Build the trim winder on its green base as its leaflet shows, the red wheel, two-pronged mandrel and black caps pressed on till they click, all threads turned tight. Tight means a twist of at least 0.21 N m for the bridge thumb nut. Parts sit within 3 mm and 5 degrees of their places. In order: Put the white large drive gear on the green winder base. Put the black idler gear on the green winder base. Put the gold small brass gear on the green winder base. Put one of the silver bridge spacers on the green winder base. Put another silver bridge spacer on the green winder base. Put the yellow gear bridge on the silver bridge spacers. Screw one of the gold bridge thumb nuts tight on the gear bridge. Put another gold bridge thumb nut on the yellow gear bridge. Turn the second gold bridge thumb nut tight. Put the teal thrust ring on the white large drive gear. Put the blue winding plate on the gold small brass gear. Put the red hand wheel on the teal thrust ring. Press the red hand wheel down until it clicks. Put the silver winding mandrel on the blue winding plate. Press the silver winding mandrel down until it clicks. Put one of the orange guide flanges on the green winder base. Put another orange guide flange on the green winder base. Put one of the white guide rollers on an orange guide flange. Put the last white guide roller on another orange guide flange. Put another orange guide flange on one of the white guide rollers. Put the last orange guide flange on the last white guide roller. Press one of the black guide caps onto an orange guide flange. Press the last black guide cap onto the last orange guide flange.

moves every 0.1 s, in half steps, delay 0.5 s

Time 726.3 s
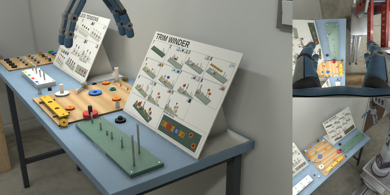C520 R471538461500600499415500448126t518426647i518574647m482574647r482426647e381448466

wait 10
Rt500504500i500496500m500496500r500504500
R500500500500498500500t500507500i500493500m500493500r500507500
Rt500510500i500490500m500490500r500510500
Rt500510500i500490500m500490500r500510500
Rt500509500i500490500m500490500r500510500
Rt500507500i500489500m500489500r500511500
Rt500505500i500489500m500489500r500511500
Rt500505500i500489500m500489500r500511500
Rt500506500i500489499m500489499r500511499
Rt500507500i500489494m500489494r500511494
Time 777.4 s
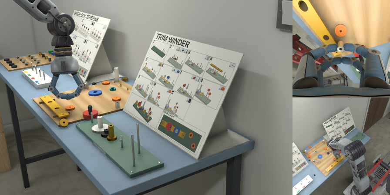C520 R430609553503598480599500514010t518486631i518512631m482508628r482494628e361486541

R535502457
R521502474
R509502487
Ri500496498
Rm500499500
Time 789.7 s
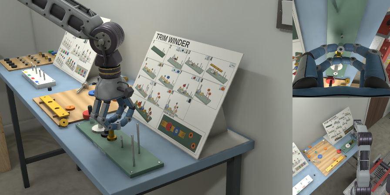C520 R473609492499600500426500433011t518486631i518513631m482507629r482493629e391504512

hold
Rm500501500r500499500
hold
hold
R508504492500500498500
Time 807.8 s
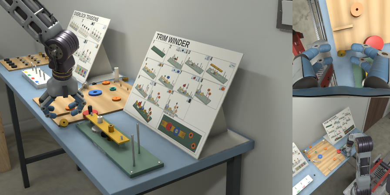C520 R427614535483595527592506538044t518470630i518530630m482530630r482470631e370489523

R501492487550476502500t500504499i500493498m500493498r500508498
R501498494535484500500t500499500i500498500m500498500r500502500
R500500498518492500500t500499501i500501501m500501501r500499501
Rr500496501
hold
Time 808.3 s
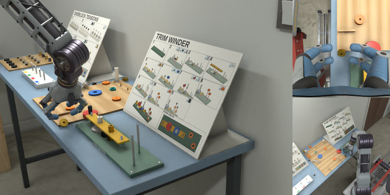C520 R427612532468581548583500556038t518473630i518528630m482527630r482472630e379494517

Rm500501500
hold
hold
hold
hold
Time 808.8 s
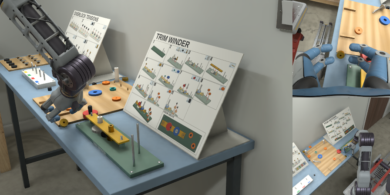C520 R427611531462569561577487563037t518473631i518527631m482526631r482473631e386501510

R494514510
R488528519
R488534519
R491532513500502500500
R494528508
R497520505
R499510502
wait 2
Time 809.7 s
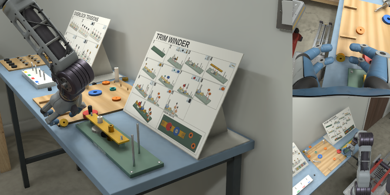C520 R425616534462569561577487563038t518473631i518527631m482527631r482473630e388502511

Rt500503500i500498500m500498500r500502500
Rt500506500i500495500m500495500r500505500
Ri500495500
Ri500495500m500495500r500505500
Rt500502500i500495500m500495500r500505500
Ri500495500m500495500r500505500
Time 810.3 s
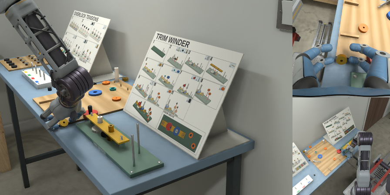C520 R424620535462569562577487562038t518473631i518527631m482527631r482473630e390503511

Rt500502500m500499500r500501500
Rt500503500r500499500
Rt500500499i500498499m500496498r500503499
Rt500502498i500495497m500492496r500508497
Rt500503497i500491495m500488495r500512495
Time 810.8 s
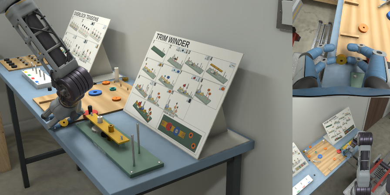C520 R424620535462569562577487562025t518479631i518520631m482521631r482479631e390503511

Rm500489495
Rr500511495
hold
Rt500499503i500508505m500499501r500502500
Rt500498503m500498501r500503500
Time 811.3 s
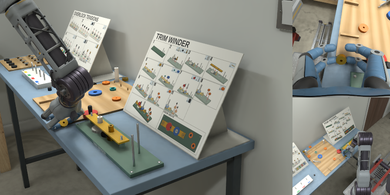C520 R424620535462569562577487562017t518481630i518515629m482519630r482480631e390503511

Ri500508504
hold
R500498502498500500500m500496499r500504499
R500486500496500501500r500505499
R506472499490502500500m500495498
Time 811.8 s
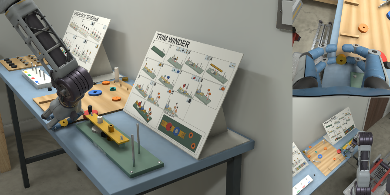C520 R424620535462569562577487562012t518484629i518512628m482520631r482480631e390503511

R523460494471506501500r500506498
R539454491451512504500m500494497
R551454492440520498500r500506497
R559458496440524490500m500493497r500507497
R561462498444528483500m500493497
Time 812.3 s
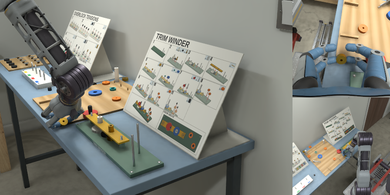C520 R424618535462570560578489562019t518482631i518518631m482520632r482480632e389503511

R561466498449530475500r500507497
R557474498458530471500
R549482498468526471500m500492496r500508496
R534492498480518478500
R520498499488512484500m500491496
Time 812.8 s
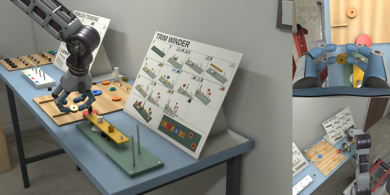C520 R437608532473592527587512548019t518482631i518518631m482520632r482481632e379494521

R510500500m500491496r500509496
hold
hold
Rm500490496
hold
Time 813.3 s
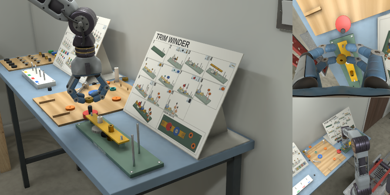C520 R451603531498600501597502525019t518482631i518518631m482519631r482481631e372490528

Rm500490495r500510495
Rm500490495
Rm500489495
Rr500511495
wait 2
R498516507m500488495
R495532514500500502500
R496538515r500512495
R497534513502500501500
R498528509m500488494r500512494
R499520504
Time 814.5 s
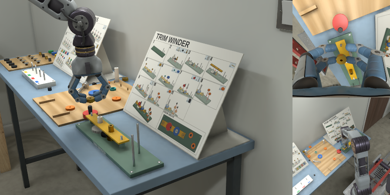C520 R451603531500600500597500523019t518482631i518518631m482519631r482481631e372490529

R499514502m500487494r500513494
R500512500
hold
hold
hold
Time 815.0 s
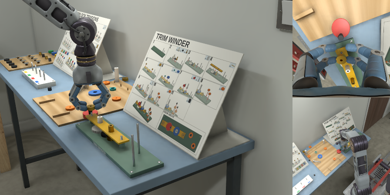C520 R450611534499600501597501523019t518482631i518518631m482519631r482481631e375492530

R500504500
R500510500m500486494r500514494
hold
hold
Rm500486494
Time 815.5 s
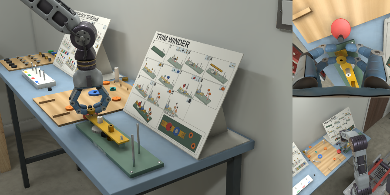C520 R450614535499600501597501523019t518482631i518518631m482519631r482481631e377493530

Rm500486493
Rt500498500i500502500m500488494r500512494
R498502500500494498500t500497500i500503500m500489494r500510494
R498502500497488497500i500503500m500490494
Rm500490494r500509495
R496500499m500491495r500509495
R485500481m500491495
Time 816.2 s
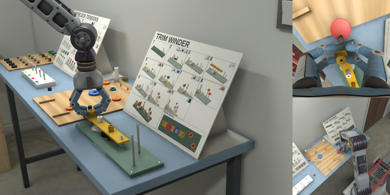C520 R450615535499600501597501523019t518482631i518518631m482519631r482481631e377493530

R480500460m500491495r500508496
R501500454m500489495r500504498
R529500468r500494503
R541500498m500500501r500491505
R528500532m500507504r500491504
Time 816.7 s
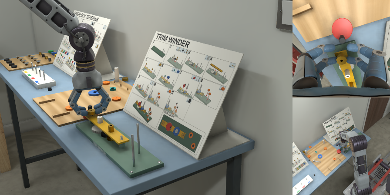C520 R449615533501600500596499529025t518479631i518521631m482521630r482485628e376492530

R497500546m500509504
R469500532m500507504
R459500502m500504502
R472500468
R503502454
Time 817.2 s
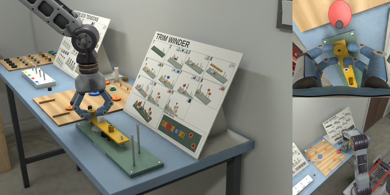C520 R454615529500600500596500528029t518476632i518521631m482512626r482483629e379494527

R531502466m500496498
R541502498m500498499
R526500533
R497500546
R469500534
